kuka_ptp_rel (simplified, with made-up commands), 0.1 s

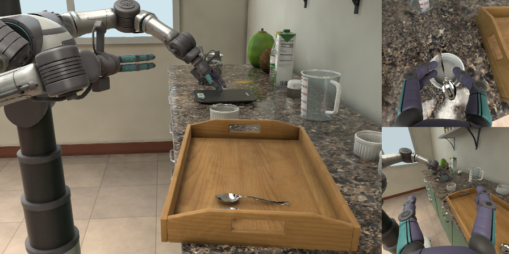R joints 138 110 56 107 -23 -65 18, 280 -287 267, 44 89 -7, 90 -44 2, 83, tips 0 -50 96, 8 49 97, -8 49 97. L joints 102 31 57 78 75 29 -46, 519 130 109, 65 -24 -72, -34 -94 0, 22, tips 0 17 96, 8 -16 97, -8 -16 97. Torso joints 408. Camera 348 -990 387, 7 94 -34, 100 -7 -1

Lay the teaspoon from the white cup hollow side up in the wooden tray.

L: PTP_REL {A1 -0.39, A2 -0.22, A3 -0.07, A4 -0.34, A5 -0.28, A6 -0.27, A7 0.20}
L: GRIP(21.6)
